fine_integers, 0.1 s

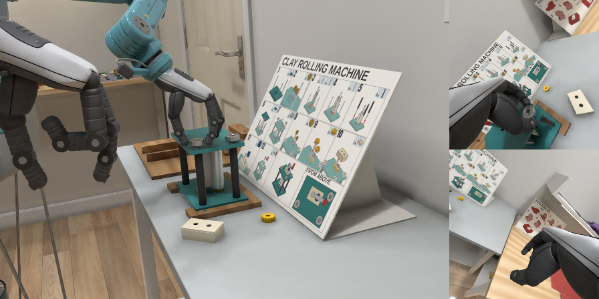R 448 -302 263, 0 0 -100, 97 26 0, 24, tips 15 19 125, 15 74 125, 6 43 74. L 431 181 152, 0 -1 -100, -98 -22 0, 31, tips 16 -24 124, 24 -70 126, 6 -70 126. Base. Camera 668 -664 393, -20 93 -29, 98 19 -8
44808,-30237,26254,-19170,-24884,-45,2449,1485,1940,12467,1544,7440,12532,610,4337,7407,43133,18123,15234,24433,-19618,57,3062,1596,-2418,12449,2390,-7002,12561,622,-6958,12564,0,0,0

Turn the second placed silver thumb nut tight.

44806,-30250,26259,-19164,-24882,-59,2477,1500,1914,12468,1541,7444,12529,648,4403,7415,43144,18067,15123,28417,-13382,-5,3467,1575,-2161,12446,2382,-7191,12561,621,-7187,12530,-3,8,1
